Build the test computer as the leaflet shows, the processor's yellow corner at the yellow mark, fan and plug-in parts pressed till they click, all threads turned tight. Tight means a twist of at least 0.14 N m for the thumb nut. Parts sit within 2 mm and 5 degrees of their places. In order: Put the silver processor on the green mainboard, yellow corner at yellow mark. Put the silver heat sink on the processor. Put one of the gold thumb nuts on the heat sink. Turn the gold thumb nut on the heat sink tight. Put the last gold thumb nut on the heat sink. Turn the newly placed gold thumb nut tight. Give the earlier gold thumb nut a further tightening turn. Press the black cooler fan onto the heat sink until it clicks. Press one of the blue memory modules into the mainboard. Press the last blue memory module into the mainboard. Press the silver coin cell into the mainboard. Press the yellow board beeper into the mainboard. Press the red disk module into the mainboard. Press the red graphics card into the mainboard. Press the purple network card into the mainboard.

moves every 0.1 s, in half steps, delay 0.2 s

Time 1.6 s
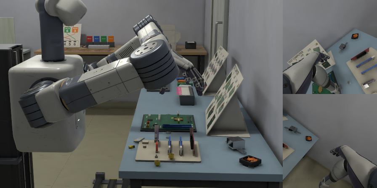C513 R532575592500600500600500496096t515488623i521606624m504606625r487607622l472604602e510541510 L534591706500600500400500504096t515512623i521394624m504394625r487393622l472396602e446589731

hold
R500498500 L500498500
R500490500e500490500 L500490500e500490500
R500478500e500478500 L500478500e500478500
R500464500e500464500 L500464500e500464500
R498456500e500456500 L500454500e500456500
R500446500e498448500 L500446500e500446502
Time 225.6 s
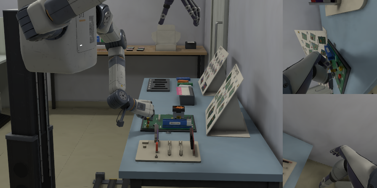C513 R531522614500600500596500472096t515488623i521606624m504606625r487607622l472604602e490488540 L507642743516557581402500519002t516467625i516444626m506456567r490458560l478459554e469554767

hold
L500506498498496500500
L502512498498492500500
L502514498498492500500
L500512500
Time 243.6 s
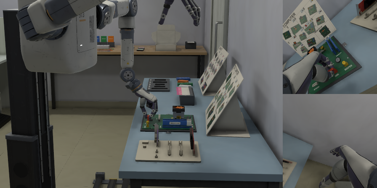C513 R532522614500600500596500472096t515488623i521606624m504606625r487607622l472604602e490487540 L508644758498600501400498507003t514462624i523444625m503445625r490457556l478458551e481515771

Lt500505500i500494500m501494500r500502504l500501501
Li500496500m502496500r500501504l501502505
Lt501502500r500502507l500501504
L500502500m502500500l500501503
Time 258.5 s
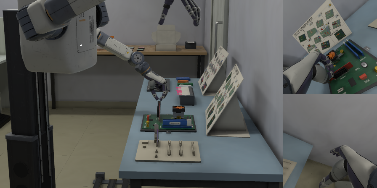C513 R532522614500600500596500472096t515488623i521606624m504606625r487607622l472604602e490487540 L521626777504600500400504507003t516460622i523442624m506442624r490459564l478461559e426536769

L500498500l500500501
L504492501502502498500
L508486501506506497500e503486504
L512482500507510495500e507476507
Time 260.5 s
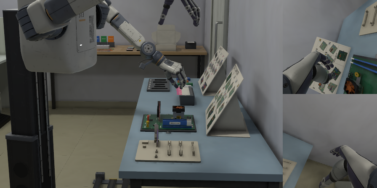C513 R531522614500600500596500472096t515488623i521606624m504606625r487607622l472604602e490487540 L545606755539589524423517562014t515468625i523439626m506439625r490459566l479461560e451511775

L534514348498530484500e592528492
L533514326494528485500e593552487
L525514311486524486500e590576482
L518510300480520487500e587592472
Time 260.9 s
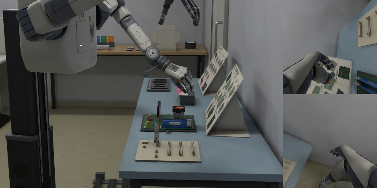C513 R531522614500600500596500472096t515488623i521606624m504606625r487607622l472604602e490487540 L552608730552583518440521577014t515468625i523439626m506439625r490459566l479461560e468512774

L504504302474514489500e572608468
L493498313473506492500e553622463
L484494333471498496500e529634458
L476490348470492500500e510640452
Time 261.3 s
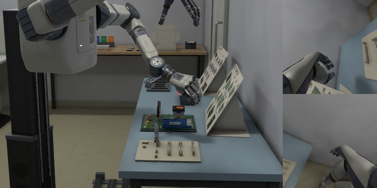C513 R532522614500600500596500472096t515488623i521606624m504606625r487607622l472604602e490487540 L556609693561580501453535581014t515468625i523439626m506439625r490459566l479461560e485528769

L474488384473484506500e486632453
L474490411473480512500e465626452
L476494439476476515500e445620451
L477500463480472519500e429610449
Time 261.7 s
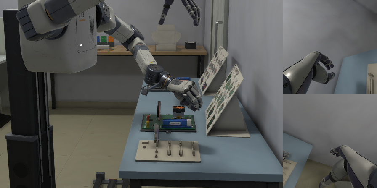C513 R532522614500600500596500472096t515488623i521606624m504606625r487607622l472604602e490487540 L552608663561579489449549571014t515468625i523439626m506439625r490459566l479461560e487554761

L476508487485468522500e416600449
L473514506487468524500e404588448
L471522522492468527500e396576449
L468528535494470529500e394560450
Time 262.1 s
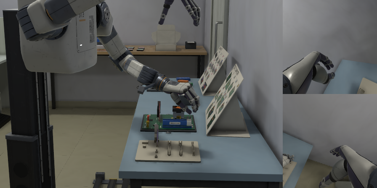C513 R532522614500600500596500472096t515488623i521606624m504606625r487607622l472604602e490487540 L548608654553584488432550553014t515468625i523439626m506439625r490459566l479461560e475575751

L464534545496470531500e394548450
L459538552498472531500e395536452
L455540556500474530500e397526453
L451540557500476528500e403516454
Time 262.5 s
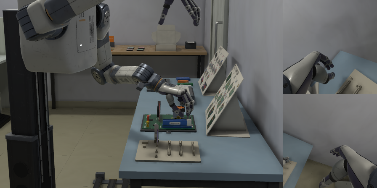C513 R531522614500600500596500472096t515488623i521606624m504606625r487607622l472604602e490487540 L541613661538592493414538535014t515468625i523439626m506439625r490459566l479461560e455587742

L449538557501478526500e410508458
L449534555501480526500e418502461
L450530551503484524500e431498465
L454528545503486520500e439496470
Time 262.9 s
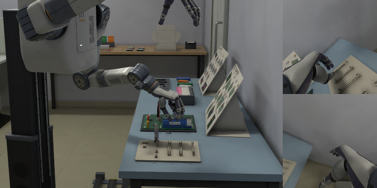C513 R531522614500600500596500472096t515488623i521606624m504606625r487607622l472604602e490487540 L531621672520598497404520520014t515468625i523439626m506439625r490459566l479461560e436591733

L459524538502488518500e450494472
L466518531500490514500e459494477
L473512524502494512500e471494482
L480508515501496508500e480496489
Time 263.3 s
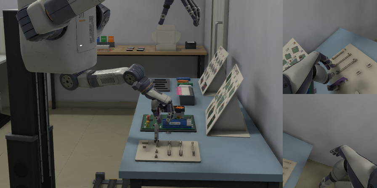C513 R531522614500600500596500472096t515488623i521606624m504606625r487607622l472604602e490487540 L521627681506600499401506510014t515468625i523439626m506439625r490459566l479461560e424590727

L491504507
L496504503500498502500
hold
L500500500
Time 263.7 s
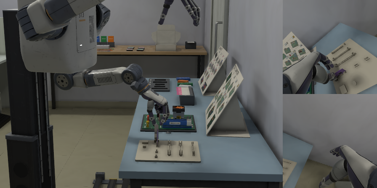C513 R531522614500600500596500472096t515488623i521606624m504606625r487607622l472604602e490487540 L517628684500600500400500507014t515468625i523439626m506439625r490459566l479461560e419589725

hold
L500500500
L500514500
L498530500500500498500
L498542500
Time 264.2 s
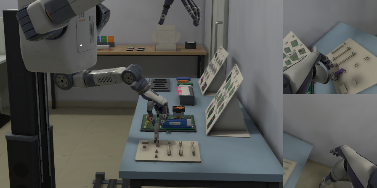C513 R531522614500600500596500472096t515488623i521606624m504606625r487607622l472604602e490487540 L517629684500600500400500507014t515468625i523439626m506439625r490459566l479461560e419589725

L498542500t500495500i500505500m500503501
L500536500500500498500t500494500i500506500m500504501
L500528500t500494499i500507499m500505500
L500516500t500494499i500507499m500506499
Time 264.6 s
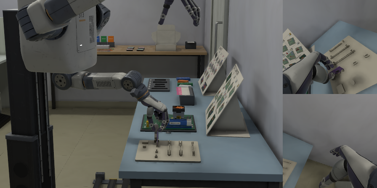C513 R531522614500600500596500472096t515488623i521606624m504606625r487607622l472604602e490487540 L516636684501600500400501507010t515466625i523441626m506440626r490459566l479461560e418589724

Lt500495500i500506500m500506500
L500502500t500498500i500501500m500505500
Li500502499m500500499
Lt501492496i499505497m500502497r500500498l500500498
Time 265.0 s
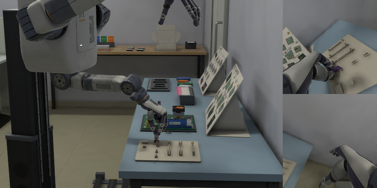C513 R531522614500600500596500472096t515488623i521606624m504606625r487607622l472604602e490487540 L516639684501600500400502507000t515461625i524447626m506446626r490459566l479461560e417589723

Lt502486494i499506496m499505496r500500497
Lt502484493l501500497
Lt502484494i498508496m499506498r500500497
Lr500500497l501499497
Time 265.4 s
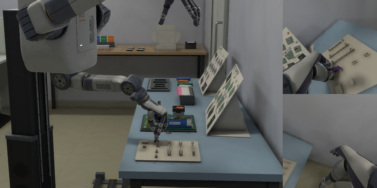C513 R532522614500600500596500472096t515488623i521606624m504606625r487607622l472604602e490487540 L517639684501600500400501506000t515460624i524448626m506447624r490459564l479461558e417589723

L500490502t502486495
L501466504i497510496m500507497r500500497l500500498
L499446520l500500498
L497442553
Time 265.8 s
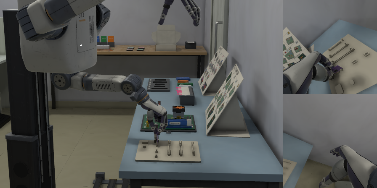C513 R532522614500600500596500472096t515488623i521606624m504606625r487607622l472604602e490487540 L516638685501600500400501506000t515459624i524447626m506447625r490460561l479460555e417589723

L493456586r500499497l500499498
L494474608
L493488616
L494496618r499499499l500499499
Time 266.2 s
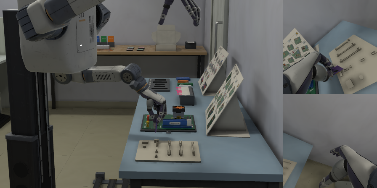C513 R531522614500600500596500472096t515488623i521606624m504606625r487607622l472604602e490487540 L516629696501600500400501507000t515459624i524448625m506447625r490459558l479460553e416584731

L492498618
L491498616e487424552
L492498618502498502500r500499499e482446529
L494496620e479470507
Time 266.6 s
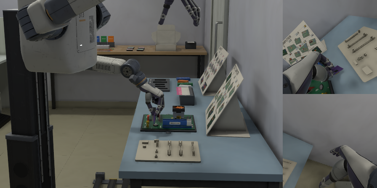C513 R532522614500600500596500472096t515488623i521606624m504606625r487607622l472604602e490487540 L514628718501600499400501507000t515459624i524448625m506447625r490458557l478459551e413568746

L494498618e479488493
L493496616e484500488
L492498618e492514483
L492498620500498500500e499528480
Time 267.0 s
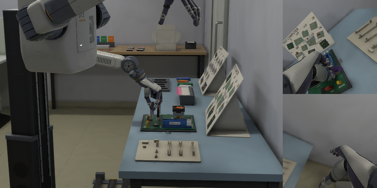C513 R531522614500600500596500472096t515488623i521606624m504606625r487607622l472604602e490487540 L513627741500600500400500506000t515459624i524448625m506447625r490457556l478458551e409560750

L492498618e511542476
L492498618e525552476
L491502614e534548485
L492510608e539528505
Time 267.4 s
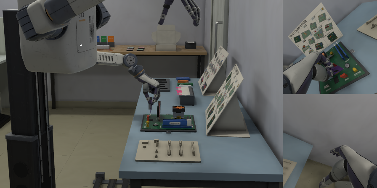C513 R531522614500600500596500472096t515488623i521606624m504606625r487607622l472604602e490487540 L511627764501600500400501505000t515459624i524448625m506447625r490457556l478458551e409565746

L494520590e537512517
L498532559502500502500
L498536527
L499524508
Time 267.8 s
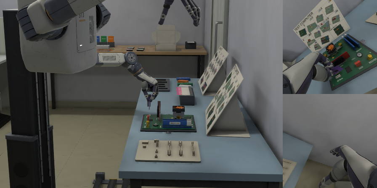C513 R532522614500600500596500472096t515488623i521606624m504606625r487607622l472604602e490487540 L510629783501600499400501505000t515459624i524448625m506447625r490457556l478458551e416571746

hold
hold
hold
hold
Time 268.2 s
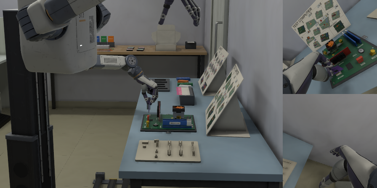C513 R532522614500600500596500472096t515488623i521606624m504606625r487607622l472604602e490487540 L510633786500600500400500505000t515459624i524448625m506447625r490457556l478458551e418572746

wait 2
L500508498503498496500
L500516498507496491500
L497520496507496491500
L500518498505496493500
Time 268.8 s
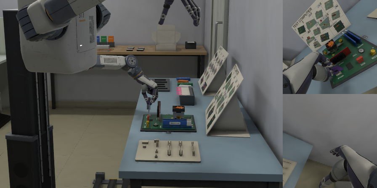C513 R532522614500600500596500472096t515488623i521606624m504606625r487607622l472604602e490487540 L510633786501600501400501505000t515459624i524448625m506447625r490457556l478458551e418573746

L500516500
L500514500
hold
hold
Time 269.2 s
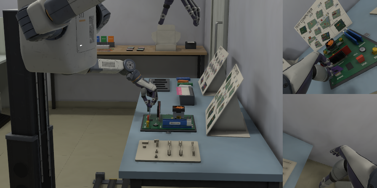C513 R531522614500600500596500472096t515488623i521606624m504606625r487607622l472604602e490487540 L510637785505600505400505502000t515459624i524448625m506447625r490457556l478458551e417576742

L500500500
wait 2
L500504500t503479491i496513494m499510495
L500510500t504475489i496515493m499512494
L500514500t504474488
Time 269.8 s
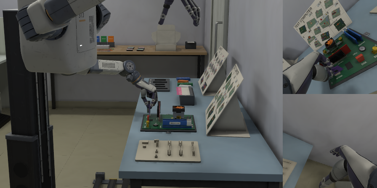C513 R531522614500600500596500472096t515488623i521606624m504606625r487607622l472604602e490487540 L510638785505600505400505502000t515459624i524448625m506447625r490457556l478458551e417576742

L500518500
hold
hold
hold
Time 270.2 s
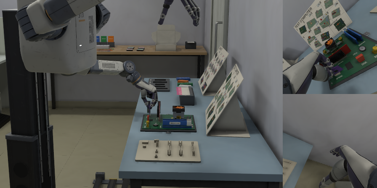C513 R531522613500600500596500472096t515488623i521606624m504606625r487607622l472604602e490487540 L510639785506600505400506502000t515459624i525449625m506448624r490457556l478458551e417576742

L498510500
L498504500
L500500500
L500496498
hold
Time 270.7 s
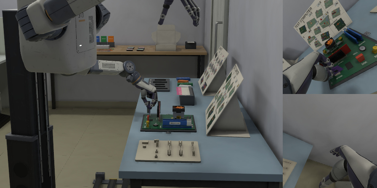C513 R531522613500600500596500472096t515488623i521606624m504606625r487607622l472604602e490487540 L510639785506600505400506502000t515459624i525449625m506448624r490457556l478458551e417576742

L500496498
Li494515493
hold
hold
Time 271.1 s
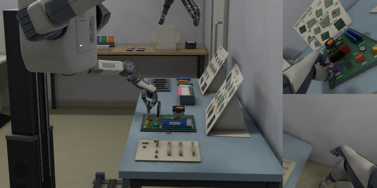C513 R532522614500600500596500472096t515488623i521606624m504606625r487607622l472604602e490487540 L510638785505600505400505502000t515459624i525449625m506448625r490457556l478458551e417576742

Li492516492
hold
L498498498t502486495i496508497m500505497
L500500500t501500500i506501500m500501500
Lt502503500i507499500m500498500
